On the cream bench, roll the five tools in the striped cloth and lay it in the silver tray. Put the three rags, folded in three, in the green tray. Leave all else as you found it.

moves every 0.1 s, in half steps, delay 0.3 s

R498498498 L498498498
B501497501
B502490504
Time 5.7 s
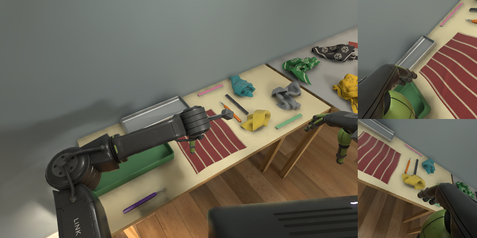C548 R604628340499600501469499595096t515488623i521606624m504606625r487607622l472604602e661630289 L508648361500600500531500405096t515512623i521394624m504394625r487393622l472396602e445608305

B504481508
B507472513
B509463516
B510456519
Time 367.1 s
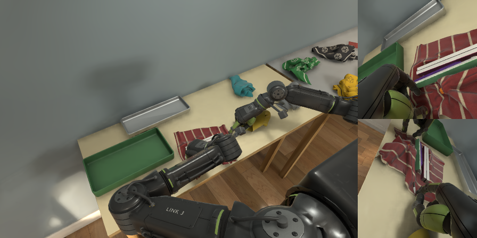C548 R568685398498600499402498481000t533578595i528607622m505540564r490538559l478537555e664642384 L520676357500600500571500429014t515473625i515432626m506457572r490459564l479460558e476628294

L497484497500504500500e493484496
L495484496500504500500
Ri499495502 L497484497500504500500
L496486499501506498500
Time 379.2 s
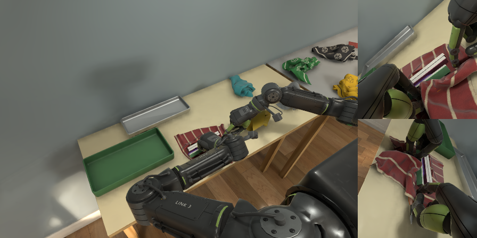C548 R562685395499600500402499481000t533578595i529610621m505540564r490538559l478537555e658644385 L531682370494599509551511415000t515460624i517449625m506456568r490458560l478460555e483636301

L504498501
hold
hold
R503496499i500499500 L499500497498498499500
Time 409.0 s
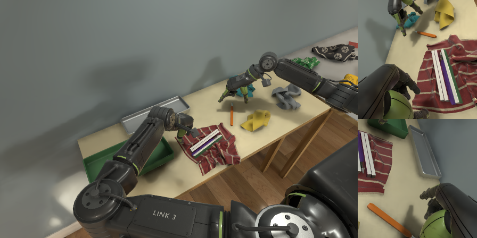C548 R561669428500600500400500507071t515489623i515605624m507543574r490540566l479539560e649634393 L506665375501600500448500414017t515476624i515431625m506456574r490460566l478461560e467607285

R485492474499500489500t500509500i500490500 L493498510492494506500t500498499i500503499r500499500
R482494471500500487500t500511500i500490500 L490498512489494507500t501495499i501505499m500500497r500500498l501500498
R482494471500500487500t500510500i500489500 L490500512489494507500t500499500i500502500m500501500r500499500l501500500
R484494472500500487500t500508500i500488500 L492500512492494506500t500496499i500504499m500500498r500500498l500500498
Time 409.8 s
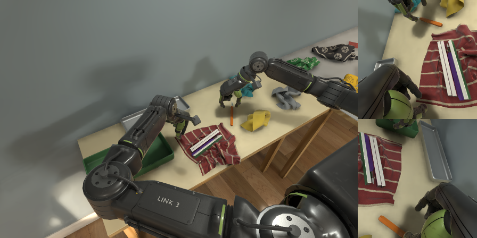C548 R555667419515599499401515507024t515518625i515571626m507543574r490540566l479539560e641632395 L502666380494599487456486411002t515466623i516441624m506456572r490460565l479461558e470605294

R488498477499500496500t500507498i501492498m500500498r500500498l500501498 L493500510495498503500t500503501i500497501m500500502r500500501l500500501
R488498477t500504500i500499500m500501501r500500499l500501500 L493502510497498501500m500500502
R488502477t500503501r500500501l500500501 L495504509499498502500i499496501r500500502l500500502
R490510478t500502501r500500501 L495506509m500500501r500500501
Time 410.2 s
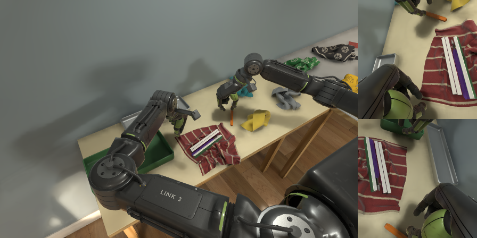C548 R552667413520598498402520507010t515527624i515561625m507543574r490540566l479539560e637631396 L501666382492598482459480411000t516464623i516443624m506457571r490459563l479461557e471604298

R490518478t500502499i500497499m500500499l500499500 L495512509
R491522481t500501500i500501501m499500500 L495520509
R493526483i500501501 L495526509
R494528486 L496530507
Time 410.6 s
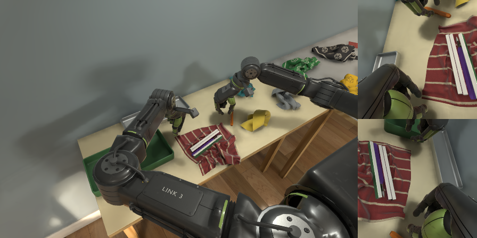C548 R549668409521598498402521507006t515531625i516561625m507544575r490540566l479539560e635632395 L499667384491598481460479411005t515468624i515439625m507457574r490460565l478461559e472604301

R497526491 L499530504
R499524496 L499528502e507508513
R503524499 L499522502
R503520499 L500516500
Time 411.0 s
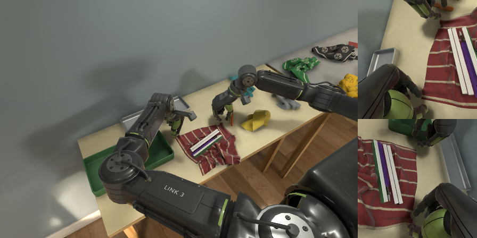C548 R547675406521598498402521507006t515532625i516561626m506544574r490540566l479539559e634635394 L497674386492598480460479411005t515468624i515439625m507457574r490460566l478461559e474608303

R500514500 L503512499
R501510498 L503508499
R503504499 L501504498
hold
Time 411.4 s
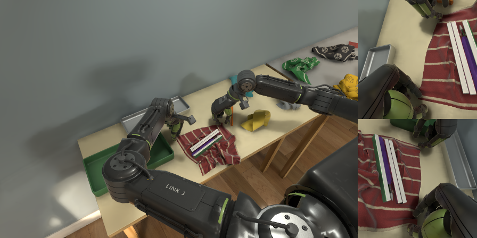C548 R547680405521598498402521507006t515532625i516561626m506544574r490540566l479539559e634637392 L497679387491598481460479411005t515468624i515439625m507457574r490460566l478461559e475609304

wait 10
R501500498 L503500499
L501502496
R503500499 L501502496
R503500499 L501500498
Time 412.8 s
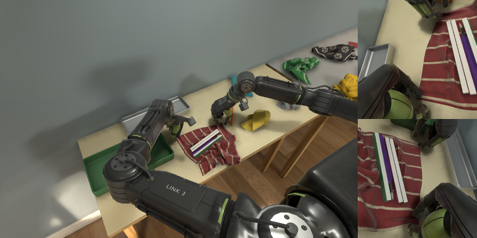C548 R547681406521598498402521507006t515532625i516561626m506544574r490540566l479539559e634638392 L497680387491598481460479411005t515468624i515439625m507457574r490460566l478461559e475610304

R503502499 L503500499
L503502499
R503500499 L501502498
hold
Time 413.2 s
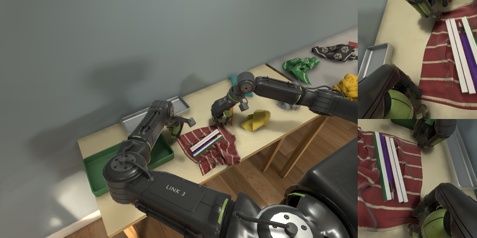C548 R547681406521598498402521507006t515532625i516561626m506544574r490540566l479539559e634638392 L497681387491598481460479411005t515468624i515439625m507457574r490460566l478461559e475611304

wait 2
R501500498 Li500499500
hold
R501500498 L501502498
R503500499
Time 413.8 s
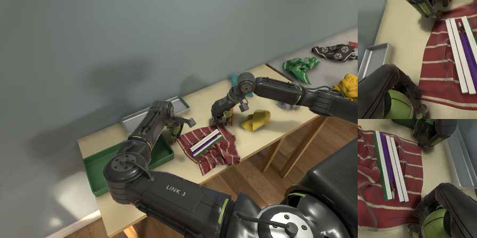C548 R548682406521598498402521507006t515532625i516561626m506544574r490540566l479539559e635638392 L497681387491598481460479411005t515468624i515439625m507457574r490460566l478461559e475611304

hold
R503500499 L501500496i499498501
R501500498
R501502498
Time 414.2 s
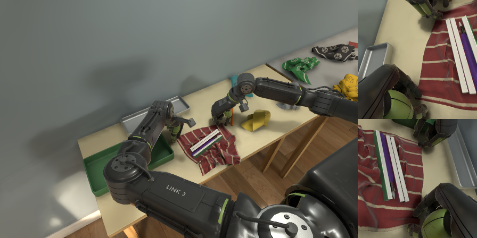C548 R548682405521598498402521507006t515532625i516561626m506544574r490540566l479539559e635638392 L497682387492598481460479411005t515468624i516440625m507457574r490460566l478461559e475611304

Li500498501
hold
Li500497501
Li499497500
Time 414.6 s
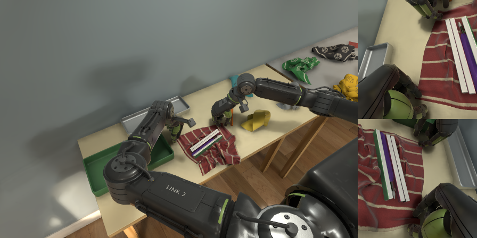C548 R548683405520598499402521507005t515532625i516561626m506544574r490540566l479539559e635639391 L497681387492598481460479411005t515468624i516439626m507457574r490460566l478461559e475611304

Ri499501500
R502500501 L501502498
R499500504i499502499 L500502500
R497500510 L499500502
R494500513 L499500504
R491498516 L498500506
R490498520i499503501 L496500507i499496501
R489500522500502500500 L495500509
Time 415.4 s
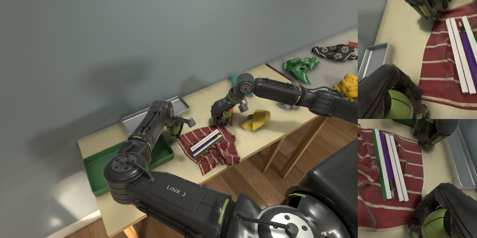C548 R547683406521598498402521507005t515532625i516560625m506544575r490540566l479539559e634638391 L497682387492598481460479411005t515468624i515439625m507457574r490460566l478461559e475611304

R489502522 L494500511
R489502522 L494500511
R489502522i499504502 L494502511
R488502524i499505502 L494502513i499496501
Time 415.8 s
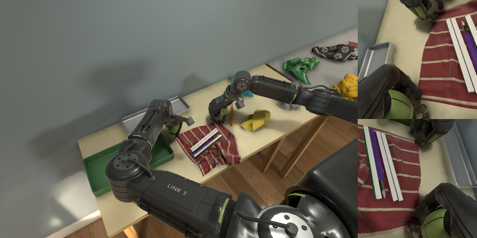C548 R545683411521598498402521507005t515532625i516560625m506544575r490540566l479539559e631637392 L496682389492598481460479411005t515468624i516439625m507457574r490460566l478461559e476611305

R488502524 L494502513
R489504522i499507502 L494502513i499495501
R489504522500500500500 L492502512
R486504523i498508502 L491502514
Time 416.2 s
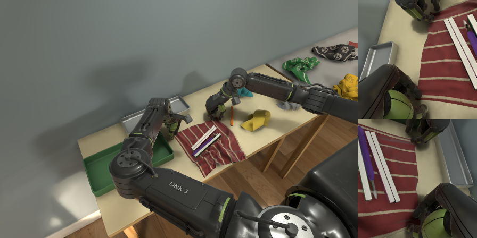C548 R542683416521598498403521508004t515532625i516559625m506544574r490540566l479539559e626636392 L494682391492598481460479411005t515468624i516440625m507457574r490460566l478461559e477612307

R488504524 L491502516
R489504522i498509501 L490504518
R488504524i498509501 L490504518i499494502
R486504523i498510501 L490502518
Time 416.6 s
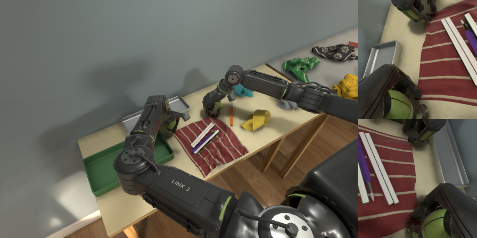C548 R539683420521598498402521507004t515532625i516558625m506544574r490540566l479539559e621634392 L493682394492598481460479411005t515468624i516439625m507457574r490460566l478461559e479613310

R486502523 L490504518
R489502522i498509502 L488504517
R492504518 L489504515i498492501
R494504513 L492504512
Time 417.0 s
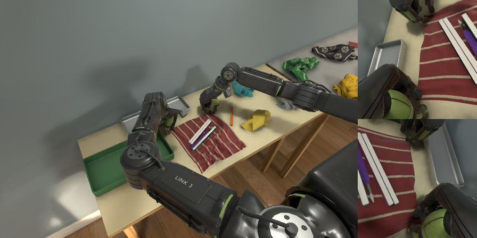C548 R536683426521598498403521507005t515532625i516560625m506544575r490540566l479539559e615631392 L490681398492598481460479411004t515468624i516440626m507457574r490460566l478461559e482613314

R495504509 L496502507
R498504506 L496502505i498491501
R501504503500500500500
R502504501
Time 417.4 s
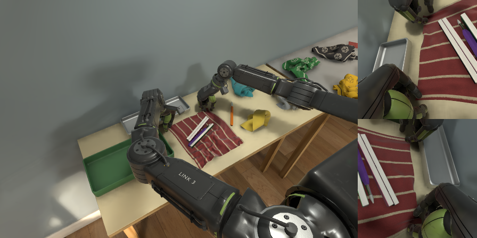C548 R534683430521598498403521507006t515532625i515562625m506544575r490540566l479539559e610628391 L488682402492598481460479411004t515468624i516440625m507457574r490460566l478461559e485614318

L503502499
hold
hold
R503500499 L503494499
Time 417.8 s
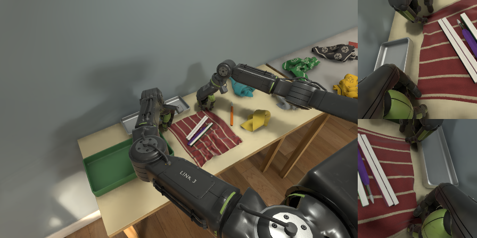C548 R533683431521598498402521507006t515532625i515562625m506544575r490540566l479539559e609627391 L487682403492598481460479411005t515468624i515439625m507457574r490460566l478461559e486614318

R503496499 L503486497i499493502
R503490497i498506501 L506476495
R504484495 L506468495i500503500
R504480493i500498500 L507468492i501506499
